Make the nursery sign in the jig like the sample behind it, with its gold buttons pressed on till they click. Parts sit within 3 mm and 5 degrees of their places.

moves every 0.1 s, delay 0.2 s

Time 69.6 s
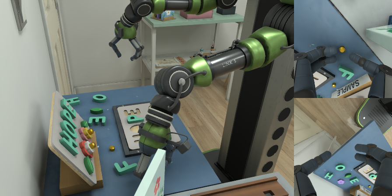C530 R483596502500600500590500457050t500466631i512533632m488533632e581537524 L507620366500600500440500420025t500521629i512479631m488479631e595540412

L501515501
L501520501
L501519500
L501512500
L501506500
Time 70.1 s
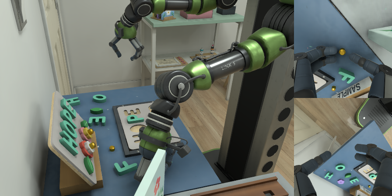C530 R483596502500600500590500457050t500466631i512533632m488533632e581537524 L507624366500600500440500420025t500521629i512479631m488479631e594540411

L501502501500500501500
Lt500501501
hold
hold
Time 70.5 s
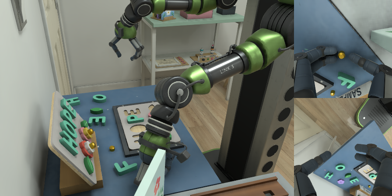C530 R483596502500600500590500457050t500466631i512533632m488533632e581537524 L507627366500600500440500420024t500521629i512479631m488479631e593540411

Lt500496501i500505500m500505500
hold
Lt500496501i500505500m500505500
Lt500496501i500505500m500505500
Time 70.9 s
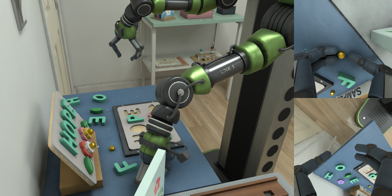C530 R483597502500600500590500457050t500466631i512533632m488533632e580537524 L507627366499600500440499420020t500519629i512481631m488482631e593540411

Lt500496501i500505500m500505500
Lt500496501i500505500m500505500
Lt500496501i500505500m500505500
Lt500501501i500500499m500502500
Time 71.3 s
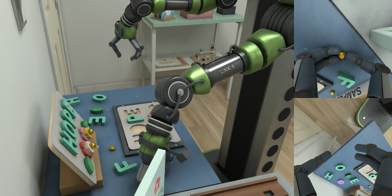C530 R483597502500600500590500457050t500466631i512533632m488533632e580537524 L507627366499600500440499420009t500514629i512487631m488488631e593540411

Lt500499499i500502499m500501499
Lt500498498i500502498m500501498
Li500503499
hold
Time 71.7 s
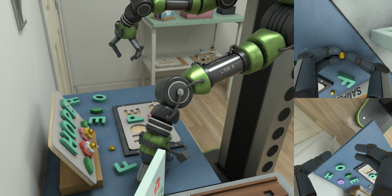C530 R483597503500600500590500457050t500466631i512533632m488533632e580537524 L507627366499600500440499420007t500513629i512488631m488489631e593540411

hold
hold
L502499502
L503489508500497500500
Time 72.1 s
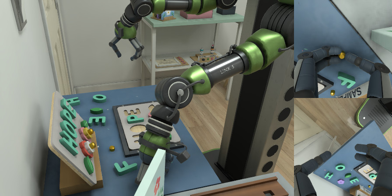C530 R483596503500600500590500457050t500466631i512533632m488533632e581537524 L507627366499600500440500420007t500513628i512489631m488489630e593540411

L504479518500494500500
L505476535500487500500
L507480552500481500500
L508486563500476500500
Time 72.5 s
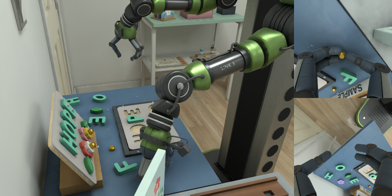C530 R483596502500600500590500457050t500466631i512533632m488533632e581538524 L508623369499600500443500418007t500513628i512489631m488489630e595540412

L508488567500474500500
L508489568500474500500
L508490568500474500500
L509490569501474500500
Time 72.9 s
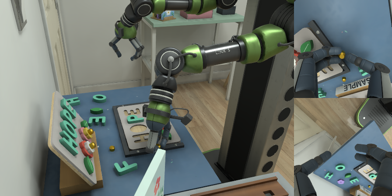C530 R483596503500600500590500457050t500466631i512533632m488533632e581537524 L510618389499600500466499406007t500513628i512489631m488489630e600541414

L509491567501474500500
L507496556501478499500
L506502543501484499500
L504504525501491499500
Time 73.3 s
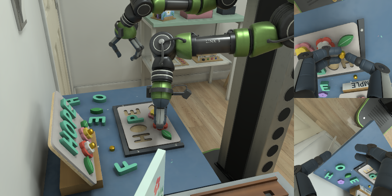C530 R483596502500600500590500457050t500466631i512533632m488533632e580538524 L513615411499600499495499400007t500513628i512489631m488489630e599541415

L502503513
L501501504
hold
hold
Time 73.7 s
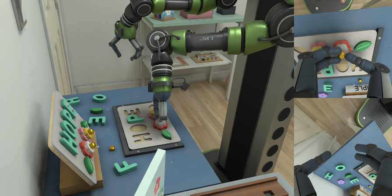C530 R483597503500600500590500457050t500466631i512533632m488533632e580538524 L514616420499600499506499400007t500513628i512489631m488489630e595540416

L501500500
L501501500
L501504500
L501506500
L501506500
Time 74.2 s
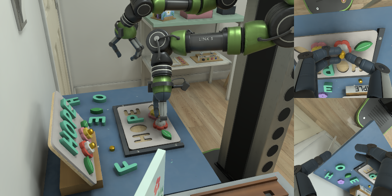C530 R483597503500600500590500457050t500466631i512533632m488533632e580537524 L514617420500600500506500400007t500513628i512489631m488489630e595540416

L501505500
hold
hold
Lt500498500i500503498m500501500
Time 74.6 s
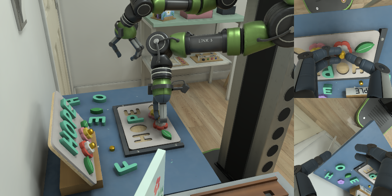C530 R483597503500600500590500457050t500466631i512533632m488533632e580537524 L514619420500600500506500400007t500513628i512489631m488489630e594540416

hold
hold
Lt500499499i500501499m500501500
Lt500500499i500500501m500500499
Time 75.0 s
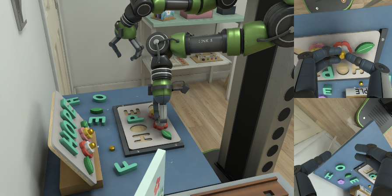C530 R483597503500600500590500457050t500466631i512533632m488533632e580537524 L514619420500600500506500400007t500513629i512489631m488489630e594540416

Lt500502500i500498500m500498500
Lt500503500i500497500m500497500
Lt500503500i500496500m500496500
hold
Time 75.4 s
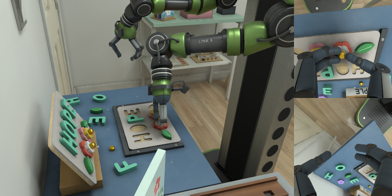C530 R483597503500600500590500457050t500466631i512533632m488533632e580537524 L514619420500600500506500400009t500514629i512487631m488488630e594540416

hold
hold
L501498500m500499500
L501494500t500501500
L501491501
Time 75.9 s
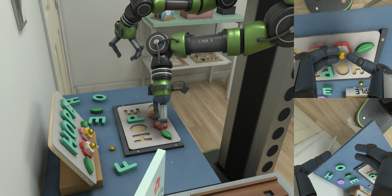C530 R483597503500600500590500457050t500466631i512533632m488533632e580538524 L514619420500600500506500400015t500517629i512484631m488484630e594540416

L501489501
L501490501
hold
hold
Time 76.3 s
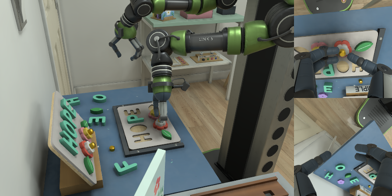C530 R483597503500600500590500457050t500466631i512533632m488533632e580537524 L514616420500600500506500400016t500518629i512484631m488484630e595540416

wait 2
Lt500496500i500506499m500505500
hold
Lt500496500
Lt500496500i500505500m500505500
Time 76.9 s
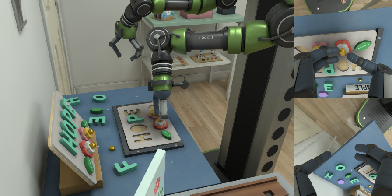C530 R483597503500600500590500457050t500466631i512533632m488533632e580538524 L514615420500600500506500400015t500517629i512485631m488485630e595540416

Lt500496500i500505500m500505500
Lt500496500i500505500m500505500
Lt500496500i500504500m500505500
Lt500496500
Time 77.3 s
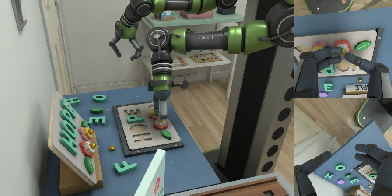C530 R483597503500600500590500457050t500466631i512533632m488533632e580538524 L514615420500600500506500400003t500511629i512492631m488491630e595540416

L501501500t500500501i500501500m500501500
L501504500t500497498i500503498m500503498
L501507500t500492494i500507496m500507496
L501510500t500487491i500511494m500510494
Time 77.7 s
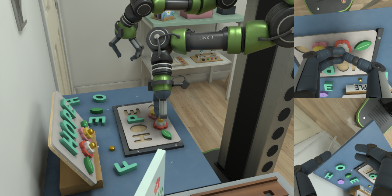C530 R483597503500600500590500457050t500466631i512533632m488533632e580537524 L514615420500600500506500400000t500508629i512495631m488495630e595540416

L501512500
L501515501t500492496i500506497m500505497
L501516503t500496499i500503499m500502499
L501517504t500499502i500501500m500500501
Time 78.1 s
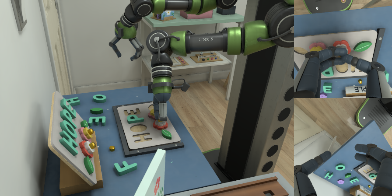C530 R483596502500600500590500457050t500466631i512533632m488533632e580537524 L514617419500600500506500400000t500504625i512500628m488499628e594540416

L501516504t500501504i500499501m500498502
hold
L502513504
L502508504
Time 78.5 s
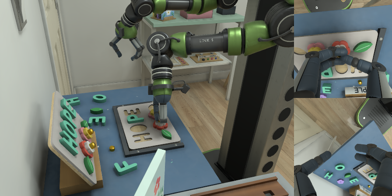C530 R484596502500600500590500457050t500466631i512533632m488533632e580537524 L514618419499600500506500400000t500504623i512501627m488500627e594540416

L502502504
L502495504500500499500
L501492504i500499502
L501492504
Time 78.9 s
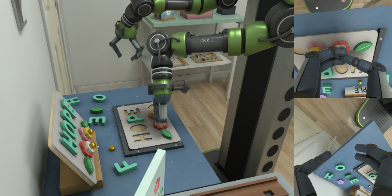C530 R483597502500600500590500457050t500466631i512533632m488533632e580538524 L514618419499600500506500400000t500505625i512500628m488499628e594540416

Lm500499501
Lt500498500
Li500499500
hold
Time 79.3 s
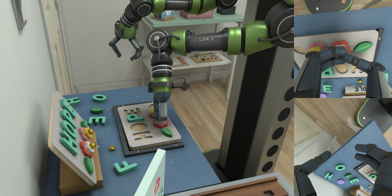C530 R483596502500600500590500457050t500466631i512533632m488533632e580538524 L515616419500600500506500400000t500506627i512500629m488499629e595540416

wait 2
Lt500502501i500496501m500496501
Lt500507501i500489501m500490501
Lt500511502m500486502
Lt500510502i500488501m500485502
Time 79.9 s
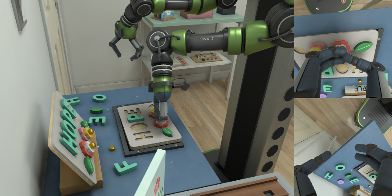C530 R483596502500600500590500457050t500466631i512533632m488533632e581537524 L515616419500600500506500400000t500506628i512500629m488499629e595540416

Li500484504m500484504
Li500481505m500482505
Li500480506m500481506
Li500479507m500480507
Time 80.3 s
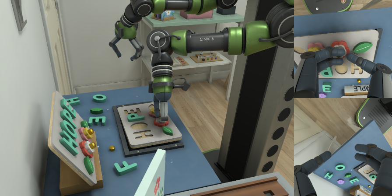C530 R483596502500600500590500457050t500466631i512533632m488533632e581537524 L515616418500600500507500400005t500517629i512495625m488494625e595540416

Li500478508m500480508
Li500477508m500479508
L499503508i500476509m500478509
L499506509i500475509m500477509
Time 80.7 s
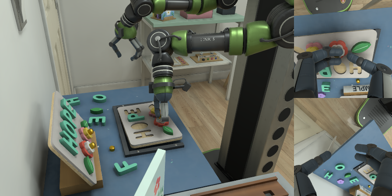C530 R483596502500600500590500457050t500466631i512533632m488533632e581537524 L515616418500600500507500400009t500517629i512491625m488490626e596540416

L498508509i500473510m500476510
L498507510i500472510m500475510
Li500470511m500474511
L497506510i500469511m500473511
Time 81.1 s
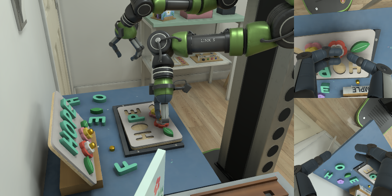C530 R484596502500600500590500457050t500466631i512533632m488533632e581537524 L515617417500600500507500400010t500517629i512490626m488489626e596540416

Li500467511m500472512
Li500466511m500471512
Li500464511m500469512
Li500463511m500469512
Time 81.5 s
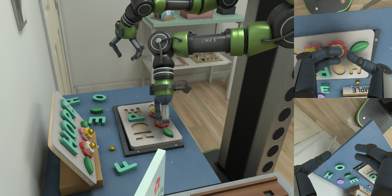C530 R484596502500600500590500457050t500466631i512533632m488533632e580537524 L515617417499600500506500400010t500517629i512490627m488488627e596540416

Li500463510m500468510
Li500462509m500468510
Lt500495500i500489508m500492507
Li500499504m500500503
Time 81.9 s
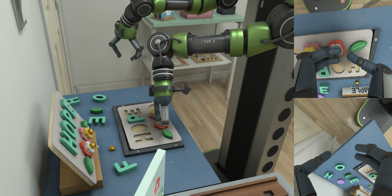C530 R483596502500600500590500457050t500466631i512533632m488533632e580538524 L515618416500600500507500400012t500517629i512489629m488487629e595540416

Lt500495500i500501503m500502502
Lt500495500i500501503m500502503
Lt500495500i500499504m500501503
Lt500495500m500499504
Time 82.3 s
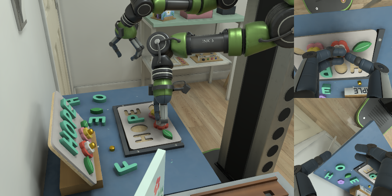C530 R483596503500600500590500457050t500466631i512533632m488533632e581538524 L515618419500600500506500400000t500512629i512498626m488496627e595540416

Lt500499499m500496503
L500501503
L500500503t500498498i500497503m500498502
L500499503i500496503
